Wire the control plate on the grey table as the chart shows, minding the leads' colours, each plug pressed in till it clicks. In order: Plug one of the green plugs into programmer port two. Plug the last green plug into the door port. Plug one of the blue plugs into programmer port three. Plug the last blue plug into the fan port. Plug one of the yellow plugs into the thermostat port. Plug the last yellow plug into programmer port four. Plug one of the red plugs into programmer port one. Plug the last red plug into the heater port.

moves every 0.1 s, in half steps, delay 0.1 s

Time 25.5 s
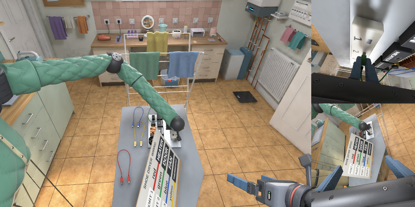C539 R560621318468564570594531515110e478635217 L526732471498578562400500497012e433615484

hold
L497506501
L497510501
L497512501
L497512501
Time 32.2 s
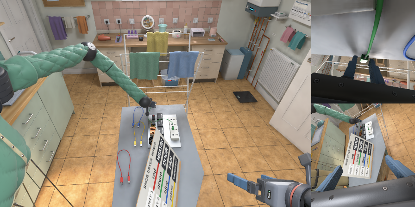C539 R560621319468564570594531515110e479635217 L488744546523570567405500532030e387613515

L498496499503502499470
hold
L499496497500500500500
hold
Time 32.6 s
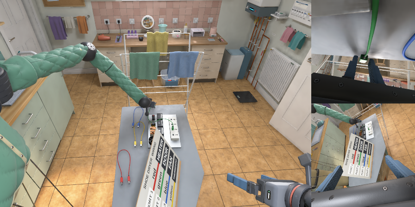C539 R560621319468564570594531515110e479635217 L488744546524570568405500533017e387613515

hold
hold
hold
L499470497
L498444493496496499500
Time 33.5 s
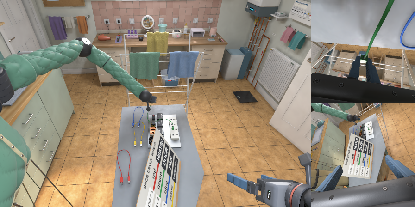C539 R560621319468564570594531515110e478635217 L489730543520575562403509521016e379606518

L505452470462462477500
L507454464463460475500
L508458462464462476500
L509456459463462473500
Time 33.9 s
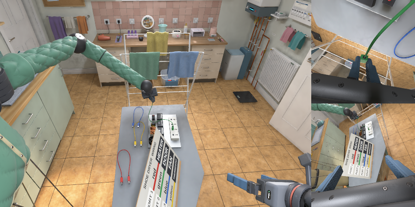C539 R560621319468564570594531515110e479635217 L490720537519587545405527488016e372602521

L511458455463462473500
L512462453465460474500
L512470453465460474500
L512476453465460474500
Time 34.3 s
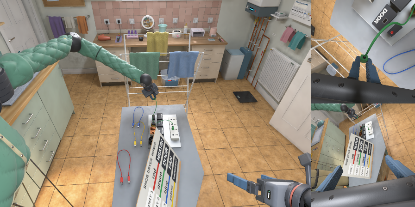C539 R560621319468564570594531515110e479635217 L493712528527592528420537453016e365602523

L512480453463462473500
L512484458465462474500e500506500
L511492461465462474500e503510499
L513494462465462474500e503512499
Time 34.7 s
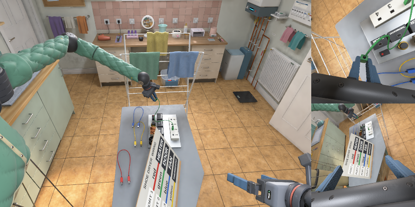C539 R560621319468564570594531515110e479635217 L496708518539591513447534422016e359602524

L510500468463462473500
L509502471466462472500
L508508473465462469500
L509518476469464469500
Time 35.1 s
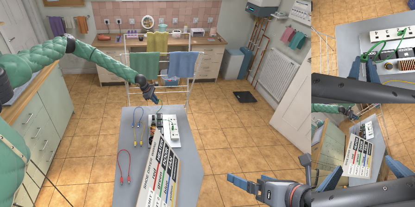C539 R560621319468564570594531515110e479635217 L499709511555584503478518404016e355605524

L507546477476470474500
L504566478483480483500
L503568486491490490500
L500554494
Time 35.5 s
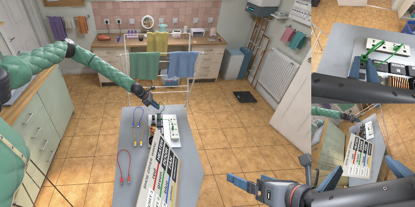C539 R560621318468564570594531514110e479635217 L501718507569572502501501400016e354613523

L497528497
L495506496
hold
hold
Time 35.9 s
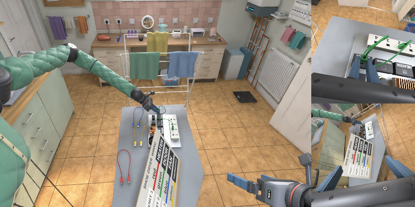C539 R560621319468564570594531515110e479635217 L501726507570571502503500400016e355618522

hold
hold
hold
L500498496
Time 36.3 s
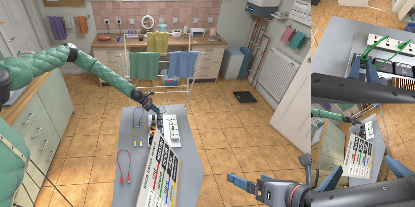C539 R560621318468564570594531515110e479635217 L501726506570571502503500400016e356618522

hold
hold
hold
L497504497501498498500
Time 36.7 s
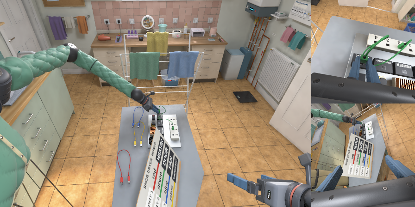C539 R560621319468564570594531515110e479635217 L501726506570571502503500400016e356618522

L499510497
L497514497501500498500e524514492
L499512497e526510493
L497510497
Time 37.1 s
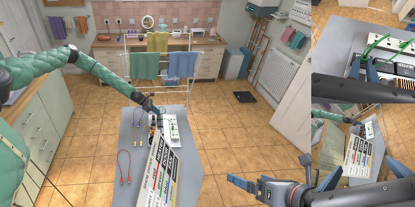C539 R560621319468564570594531515110e479635217 L501729506571570502503500400016e356620522

L497510497
L496508499
L496506499
L497502497
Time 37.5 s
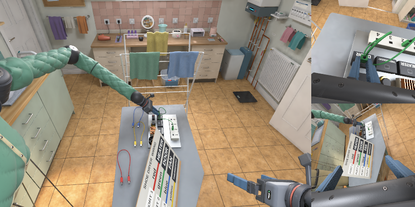C539 R560621319468564570594531515110e479635217 L501731506571570503503500400016e357622521

hold
hold
L497508497
L497512497
L497516497
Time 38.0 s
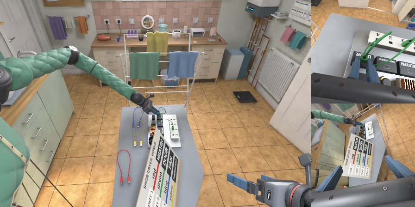C539 R560621318468564570594531515110e479635217 L501731506571570503503501400016e357622521

L499520497
L499522497
L499524497
L499526497
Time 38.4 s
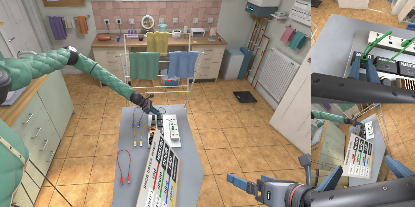C539 R560621318468564570594531515110e479635218 L501731506572569503503501400016e357623521

hold
hold
L499512497
L499496497
L497482497
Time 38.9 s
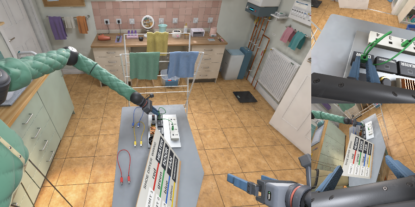C539 R560621318468564570594531515110e479635218 L501731506572569503503501400016e357623521

L498468495
L494470493
L493484495
hold
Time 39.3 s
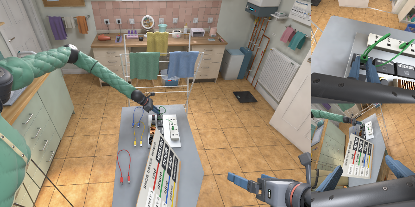C539 R561621319468564570594531515110e479635217 L502728506571571503503500400016e356620522

hold
hold
hold
L498498499
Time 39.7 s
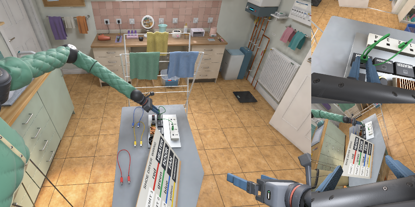C539 R560621318468564570594531515110e479635217 L501728506571570503503500400016e356620522

hold
hold
hold
hold
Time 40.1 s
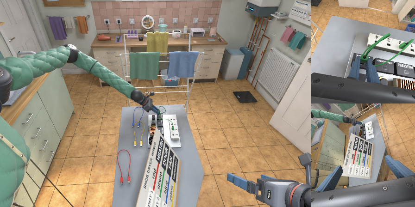C539 R560621319468564570594531515110e479635217 L501728506571570503503500400016e356620522

hold
L499502497499500497500
L500506496
L498508495499500497500
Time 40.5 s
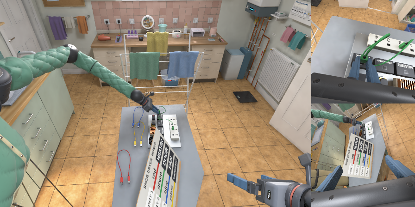C539 R560621319468564570594531515110e479635217 L501728506571570502503500400016e356620522

L499508497
L497510497
L497508497
L497508497e530504494
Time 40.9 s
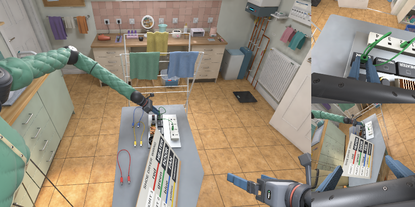C539 R560621319468564570594531515110e479635217 L501731506572569502503499400016e356622521

L497508497e530504494
Le524510494
hold
L497508497
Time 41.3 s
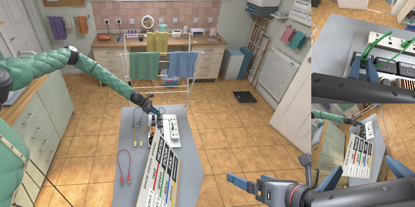C539 R560621318468564570594531515110e479635217 L501731506573568502503500400016e356623521

hold
L498506495
L498502495
L500496496
hold
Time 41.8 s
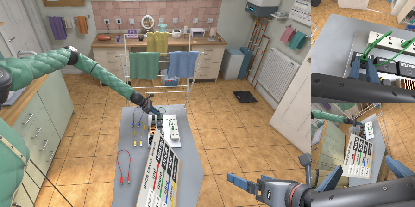C539 R560621319468564570594531515110e479635217 L501731506573569502503500400016e356623521

L501496496
L500498496
L500502496
L498506495
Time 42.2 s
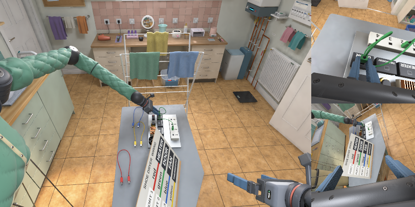C539 R560621319468564570594531515110e479635217 L502731506572569502503500400016e357622521

L497510497
L497512497
hold
hold
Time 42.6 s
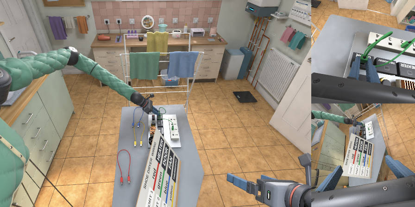C539 R560621318468564570594531515110e479635217 L502731506573568502503500400016e357623521

L497504497
L497496497
L493494495
L489496496
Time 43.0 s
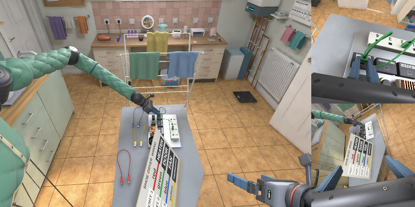C539 R561621319468564570594531514110e479635218 L502731506572569502503499400016e357623521

L489498496
L493502495
L495508496
L497510497
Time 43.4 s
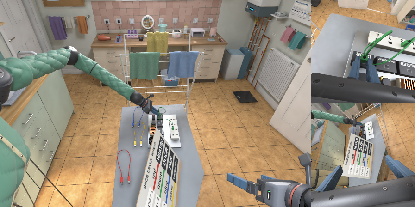C539 R560621318468564570594531515110e479635217 L501731506573569502503500400016e356623521

L497512497
hold
hold
hold
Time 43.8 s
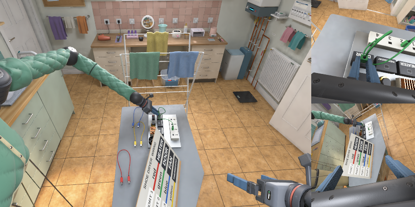C539 R560621318468564570594531515110e479635218 L501731506573568502503500400016e355624521

L497502497
L496494499
L496492505
L495494509
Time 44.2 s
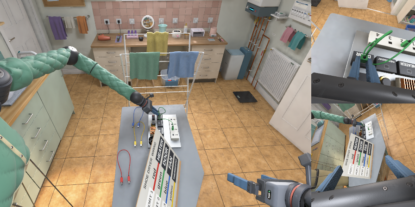C539 R561621319468564570594531515110e479635218 L501731507572569502503499400016e356623521

L496496505
L496500499
L498500493
L502500488
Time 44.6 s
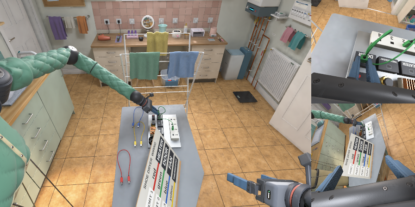C539 R560621318468564570594531515110e479635217 L501731508572569502503500400016e355622521

L505500487
L505500487
L506500485
L506500485
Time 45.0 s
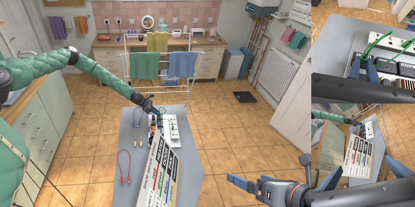C539 R560621319468564570594531515110e479635217 L502731506572569502503500400016e356623521

L504498484e530504494
L506498485
L505494487
L501490492
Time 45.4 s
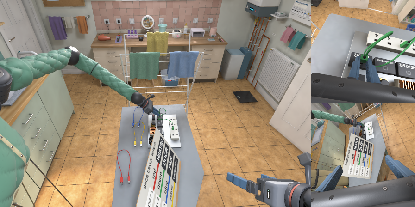C539 R560621319468564570594531515110e479635217 L503731504572569502503500400016e357623521

L492486503
L484486509
L486490508
L490492505
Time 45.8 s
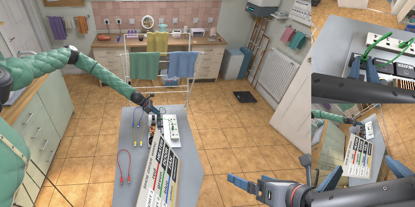C539 R560621318468564570594531515110e479635217 L502730505572569502503499400016e356622521

hold
hold
hold
hold
